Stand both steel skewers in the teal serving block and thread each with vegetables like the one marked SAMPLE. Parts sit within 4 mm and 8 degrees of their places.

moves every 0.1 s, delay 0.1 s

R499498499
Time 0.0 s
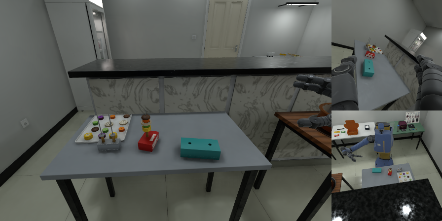C527 R609548361412507548540456581152t500408677i515590678m485590678e684617239 E514527

hold
R498495499e500498498
R498492499e500494498
R498489500e500490497
R498486500e500487497
R499483499e500485497
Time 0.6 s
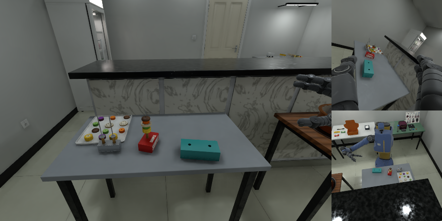C527 R609548361412507548540456581152t500408677i515590678m485590678e684617239 E514527

R499480499e500483498
R499477499e500481499
R498474499e501479500
R498476499e501480499
R499479499e500482498
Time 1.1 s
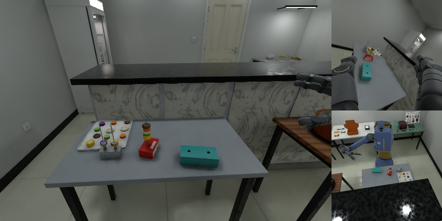C527 R609547361412507548540457581152t500408677i515590678m485590678e684617239 E514527

R499479499e500482498
R498480499e500482498
R498480499e500482498
R498481500e500482497
R499480500e500482497
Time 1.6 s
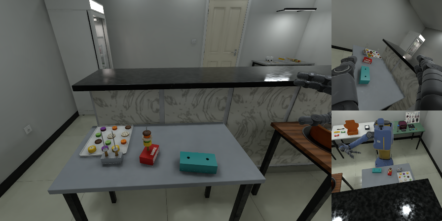C527 R609546361412507548540456581152t500408677i515590678m485590678e684617239 E514527

R499480499e500482497
R498478499e500481498
R498479499e500481498
R498480499e500482497
R499480499e500482497
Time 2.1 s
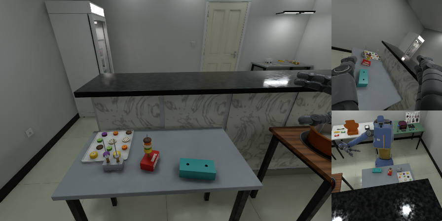C527 R609546361412507548540456581152t500408677i515590678m485590678e684617239 E514527

R499479499e500482497
R498480499e500482497
R498480499e500482498
R498479499e500481498
R498477499e500480498
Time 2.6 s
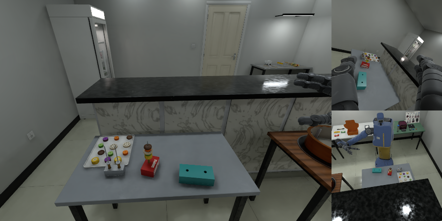C527 R609546361412507548540456581152t500408677i515590678m485590678e684617239 E514527

R498478499e500480497
R499479499e500480497
R499478499e500480497
R498478499e500480497
R498477499e500479498
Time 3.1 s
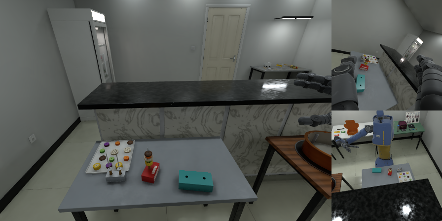C527 R609546361412507548540456581152t500408677i515590678m485590678e684617239 E514527

R498477499e501479498
R498478499e501480498
R498480499e500482497
R499479499e500481497
R498480499e500481497
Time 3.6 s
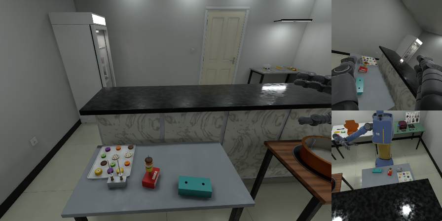C527 R609546361412507548540456581152t500408677i515590678m485590678e684616239 E514527

R498480499e500481497
R498478499e500480498
R498476499e501479498
R498479499e500481497
R498479499e500481497
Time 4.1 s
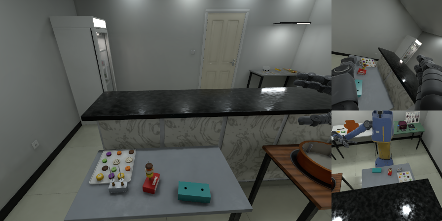C527 R609546361412507548540456581152t500408677i515590678m485590678e684617239 E514527

R498478499e500480498
R498478499e500480497
R499478499e501479497
R499479499e501480497
R498481499e500482497
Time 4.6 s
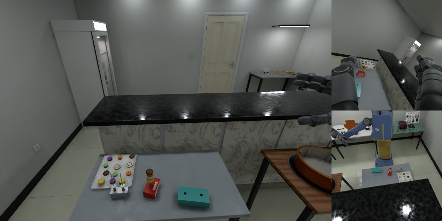C527 R609546361412507548540456581152t500408677i515590678m485590678e684616239 E514527

R498483499e499483496
R498486499e499485495
R498490499e500490496
R498494499e500496497
R498496499e501497498
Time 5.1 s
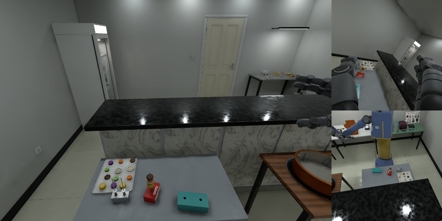C527 R609548361412507548540456581152t500408677i515590678m485590678e684618239 E514527

hold
hold
R498496499
R498490499e500493498
R498483499e500484497
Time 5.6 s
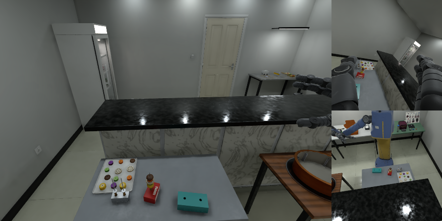C527 R608548361412507548540457581152t500408677i515590678m485590678e683617239 E514527

R498476499e501478497
R497473499e502476500
R498475499e501479499
R499478499e500480497
R498478499e500480497
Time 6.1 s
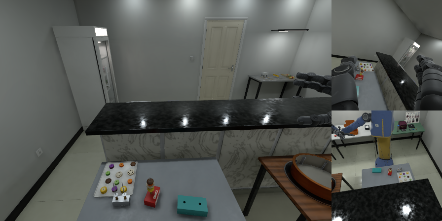C527 R608546361412507548540456581152t500408677i515590678m485590678e684617239 E514527

R498478499e500479497
R498480499e500480496
R498485499e500484494
hold
hold
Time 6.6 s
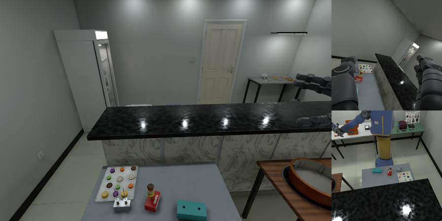C527 R608548361412507548540456581152t500408677i515590678m485590678e684617239 E514527

hold
hold
hold
hold
B499504502
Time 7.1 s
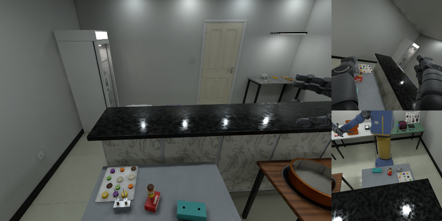C527 R608548361412507548540456581152t500408677i515590678m485590678e683618238 E514527

B497512505
B496520507
B495527510
B493533513
B491540515
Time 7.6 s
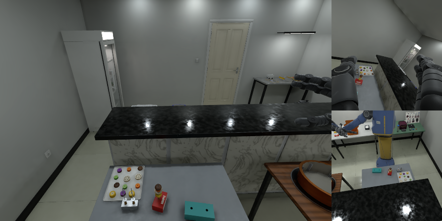C527 R607548362412507548540456581152t500408677i515590678m485590678e684617238 E514527

B489546517
B488551520
R498498498 B487556522
B486560523
B486564524
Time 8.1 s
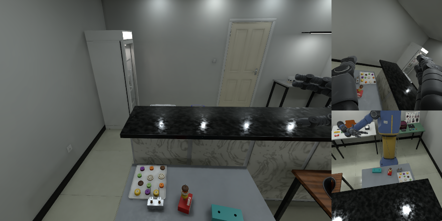C527 R608548361412507548540456581152t500408677i515590678m485590678e683617239 E514527

B485566525
B484567526
B484568527
B485567526
B485566525
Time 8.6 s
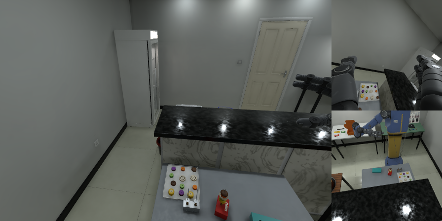C527 R608548361412507548540456581152t500408677i515590678m485590678e684617238 E514527

B485564525
B486561524
B487557522
B488553520
B489548518
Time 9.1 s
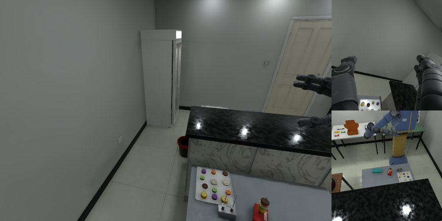C527 R609548361412507548540456581152t500408677i515590678m485590678e688617236 E514527

B490542516
B492535514
B494528511
B495521508
B497514505
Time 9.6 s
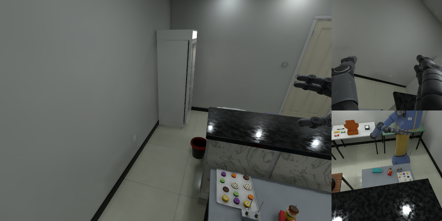C527 R609548361412507548540456581152t500408677i515590678m485590678e686618237 E514527

B499507502
hold
hold
hold
hold
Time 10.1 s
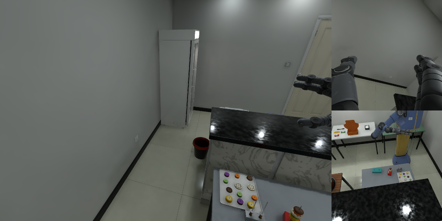C527 R609548361412507548540457581152t500408677i515590678m485590678e683618238 E514527

hold
hold
hold
hold
hold
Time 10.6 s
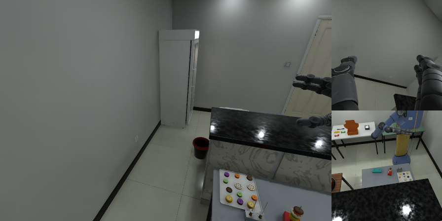C527 R608548361412507548540456581152t500408677i515590678m485590678e684617239 E514527

E487504
E461511
R497498499 E427521
E396530
E375536
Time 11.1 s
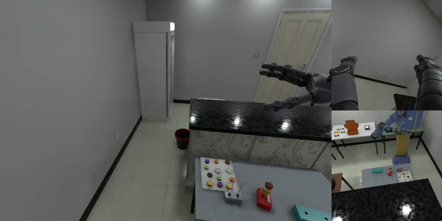C530 R580546380405507529524456587152t500408677i515590678m485590678e678616274 E503530

E369538
E377536
E401529
E435519
hold
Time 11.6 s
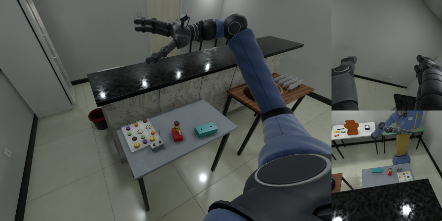C541 R469542398407507464464456583152t500408677i515590678m485590678e611612376 E464541

hold
hold
hold
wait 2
R499504499500498502500t500501500i500499500m500499500
R497511501500495503500t500510500i500490500m500490500
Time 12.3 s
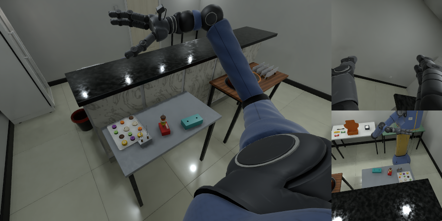C542 R461542396409507459461456581152t500408677i515590678m485590678e604612381 E462542

R495522505499492505500t500512500i500488500m500488500
R493532508499489508500t500511499i500489499m500489499
R491542510501487508500t500508499i500490499m500490499
R490548511504486507500t500506500i500489500m500489500
R490549511507488504500t500506500i500488500m500488500
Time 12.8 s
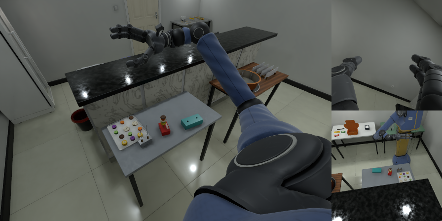C542 R458557400417497444452452573130t500423677i515575678m485575678e600619380 E462542

R490547509510490501500t500506500i500488500m500488500
R492546507514493498500t500507500i500488500m500488500
R494547506517496495500t500508500i500488500m500488500
R497548504519499492500t500509500i500488500m500488500e509455513
R499548502521503490500t500509500i500488500m500488500e515462507
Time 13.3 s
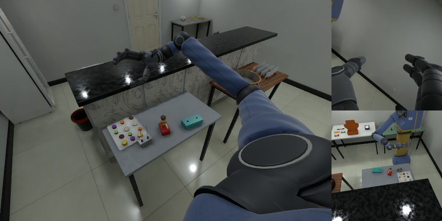C542 R454585406428508431442438553101t500433677i515556678m485556678e598604388 E462542

R502548500521507488500t500509500i500488500m500488500e520477498
R503549497520510487500t500509500i500488500m500488500
R505549495518514487500t500510500i500488500m500488500
R507549493516518488500t500511500i500488500m500488500
R510548491513522490500t500512500i500495500m500495500e548481475
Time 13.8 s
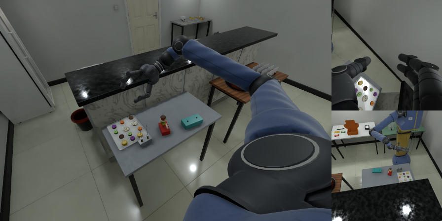C542 R456618407426549455434435538065t500449677i515536678m485536678e614592383 E462542

R511547490509525491500t500512500i500495500m500495500e549473474
R512545489505527494500t500512500i500496500m500496500e543474475
R512544489502528497500i500499500m500499500
R513543489499529499500t500506499i500494499m500494499
R513542488497529501500t500502500i500499500m500499500
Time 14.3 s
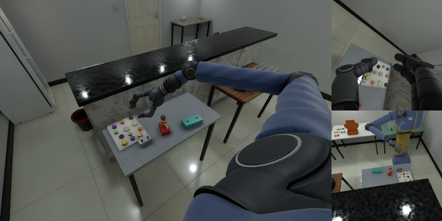C542 R462646404422562498449438560042t500466677i515530678m485530678e634582372 E462542

R513541488495529504500t500506499i500496499m500496499
R513542487492531506500t500516496i500490497m500490497
R515543487490532508500t500503500i500499500m500499500
R516544487489533511500t500497501i500504501m500504501
R516544487488533513500t500493502
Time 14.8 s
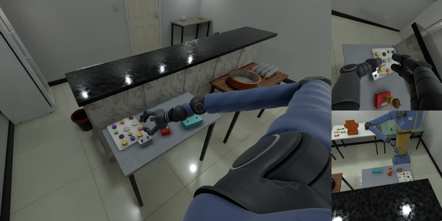C542 R470668399425559529490445583022t500477674i515522676m485522676e640585366 E462542

R517545487486533515500
R517544488485533517500e498552477
R517542488486532519500e496557473
R515538489487529518500
R512530490489524516500
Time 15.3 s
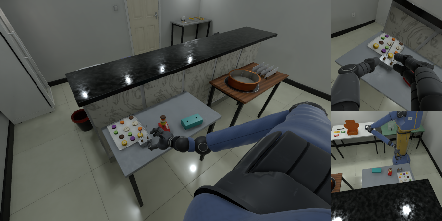C542 R480695393437551559557479579035t500470676i515528678m485528678e639615352 E462542

R509522493492518513500
R506514495494512509500
R503507497497507505500
hold
hold
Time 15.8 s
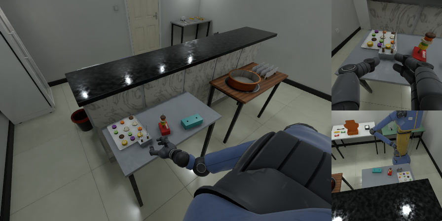C542 R484704392444549567576500565035t500470676i515528678m485528678e638626345 E462542

R500498499500501500500
hold
hold
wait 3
R499498498
R499497497
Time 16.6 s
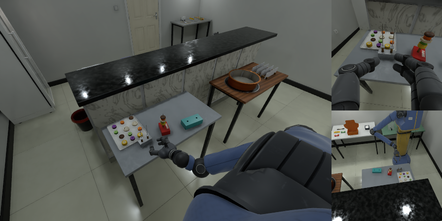C542 R484704392444549567577500564035t500470676i515528678m485528678e638626344 E462542

hold
R499498498
hold
hold
R496501501502501501500
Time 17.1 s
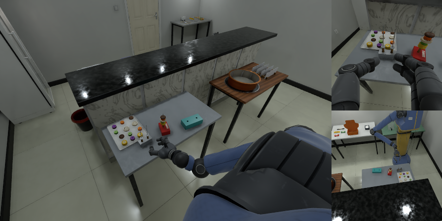C542 R484704391444549567577500564035t500470676i515528678m485528678e637627344 E462542

R492504503504503502500
R485508505507506504500
R480511507510509506500e470554474
R477513508512510506500e461556476
R476514509512510506500e456554476
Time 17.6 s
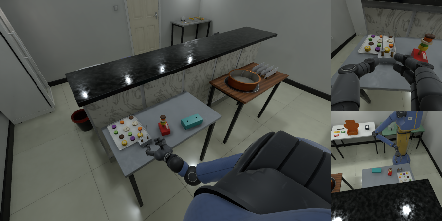C542 R477708395447539576582499557035t500470676i515528678m485528678e629644336 E462542

R476515510512511507500e453553472
R475515510513511507500e449549471
R477513508512510506500e451541475
R481511506510508505500
R486508505507506504500
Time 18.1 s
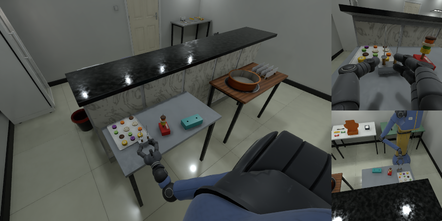C542 R465715401459514590591499541035t500470676i515528678m485528678e603671323 E462542

R491505503505504503500
R496501501
R498499499
R499499499500501500500
hold
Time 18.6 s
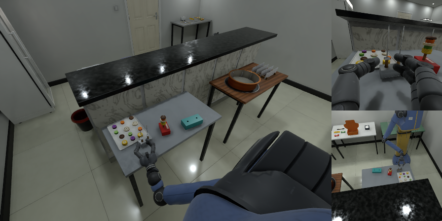C542 R461718403465505593593500535035t500470676i515528678m485528678e593678318 E462542

hold
hold
hold
R497501504
R494504511
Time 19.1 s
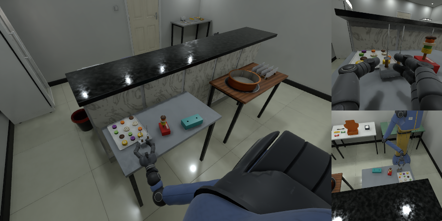C542 R460718404465505594594500535035t500470676i515528678m485528678e592678318 E462542

R490505518
R489505523e489499514
R491503519
R495499513
R498498505
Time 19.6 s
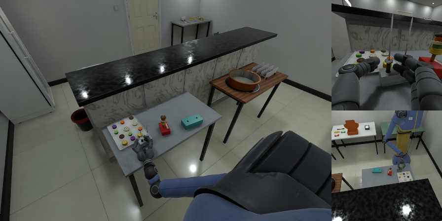C542 R455721414465505594594500535035t500470676i515528678m485528678e586679322 E462542

hold
hold
hold
hold
Rt500505500i500496500m500496500
hold
